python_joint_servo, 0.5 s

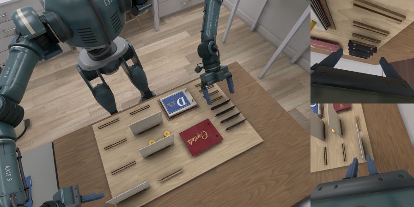R joints 87 38 -86 36 -59 81 -85, 638 -317 136, 15 55 -82, 98 -18 6, 26. L joints 99 58 -123 106 40 -36 71, 570 277 65, 69 -11 -71, 14 99 -1, 110. Torso joints 390. Base. Camera 750 -141 700, -45 23 -86, 58 81 -8
right.servo_j([1.515, 0.660, -1.500, 0.636, -1.035, 1.421, -1.481])
right.gripper.move(0.026)
left.servo_j([1.730, 1.019, -2.147, 1.854, 0.707, -0.631, 1.239])
left.gripper.move(0.110)
torso.move(0.390)
base.move(0.000, 0.000, 0.000)

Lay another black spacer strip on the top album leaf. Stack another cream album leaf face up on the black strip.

right.servo_j([1.515, 0.660, -1.500, 0.636, -1.036, 1.422, -1.479])
left.servo_j([1.700, 1.025, -2.147, 1.843, 0.651, -0.591, 1.236])
torso.move(0.388)
